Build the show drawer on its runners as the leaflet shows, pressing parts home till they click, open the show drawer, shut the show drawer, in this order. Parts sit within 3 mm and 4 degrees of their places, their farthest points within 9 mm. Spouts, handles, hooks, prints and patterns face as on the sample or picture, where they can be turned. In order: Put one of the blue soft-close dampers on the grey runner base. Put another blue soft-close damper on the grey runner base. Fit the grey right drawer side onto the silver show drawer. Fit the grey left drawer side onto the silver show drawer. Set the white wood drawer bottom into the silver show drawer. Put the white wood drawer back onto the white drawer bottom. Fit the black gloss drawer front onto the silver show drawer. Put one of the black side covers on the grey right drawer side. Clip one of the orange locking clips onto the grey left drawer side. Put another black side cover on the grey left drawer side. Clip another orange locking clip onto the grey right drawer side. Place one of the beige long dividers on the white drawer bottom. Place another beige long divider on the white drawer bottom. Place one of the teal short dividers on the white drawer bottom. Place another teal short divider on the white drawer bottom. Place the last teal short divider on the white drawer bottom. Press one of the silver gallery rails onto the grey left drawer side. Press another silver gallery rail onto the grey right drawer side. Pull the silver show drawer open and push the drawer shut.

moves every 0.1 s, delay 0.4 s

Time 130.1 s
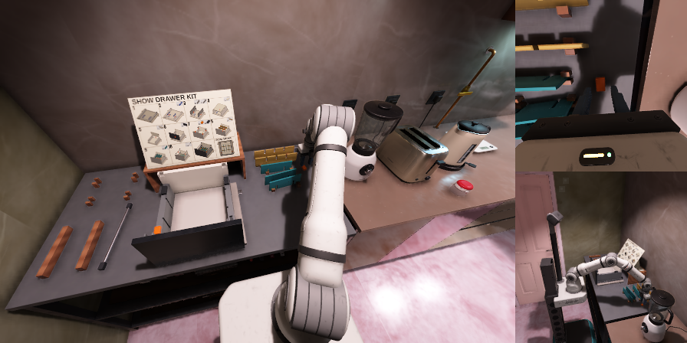C545 R564674438500600500596500527035e549565360

R500505500
hold
hold
R500500500500500500464
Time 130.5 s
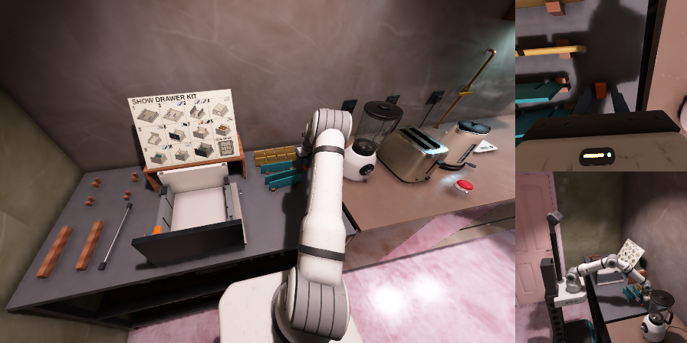C545 R564680438500600500597500524035e549568362

hold
hold
hold
hold
hold
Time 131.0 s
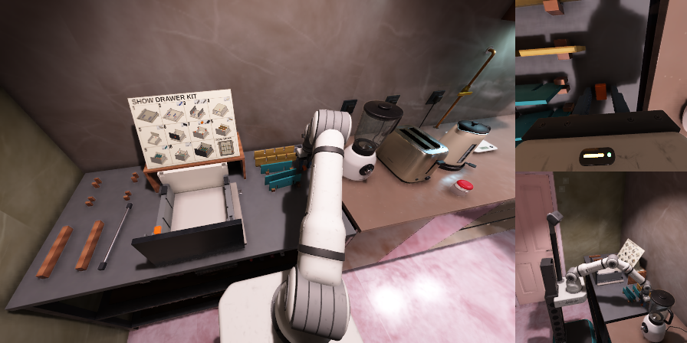C545 R564680438500600500597500524033e549569363

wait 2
R500489499
R498477497
R491463488
R483456477499499499500
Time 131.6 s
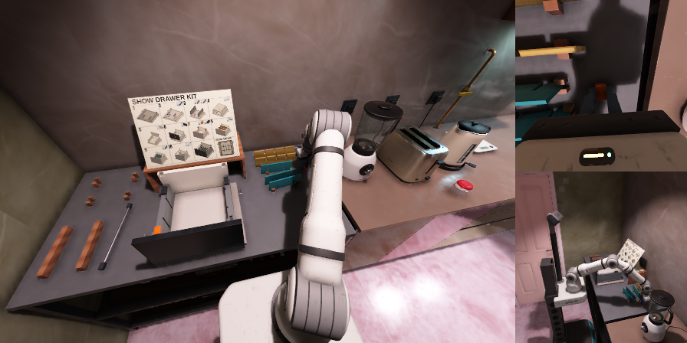C545 R564680438500600500597500524018e549569363

R473458467498499499500
R465466459498500499500
R461475455498500499500
R459480454
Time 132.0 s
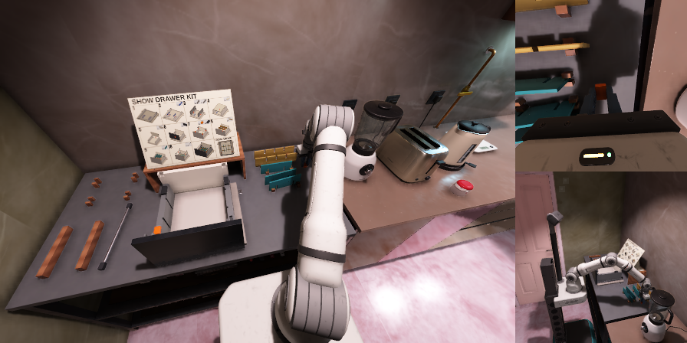C545 R561669435500600500597500524018e546557356

R457484453
R456486453499501500500
R456488453
R456489454
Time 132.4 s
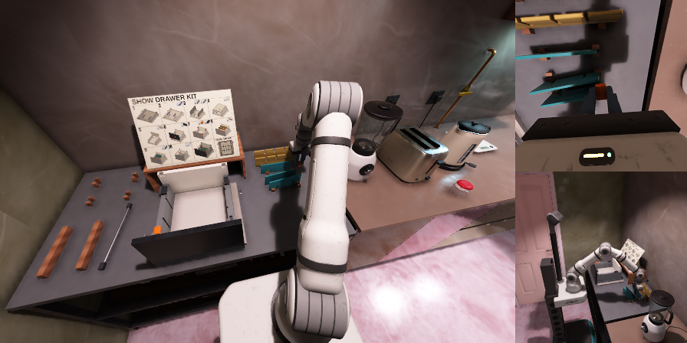C545 R547656418502600498597499525018e537539342

R455490453
R455490453499501501500
R455491454500501501500
R455492454
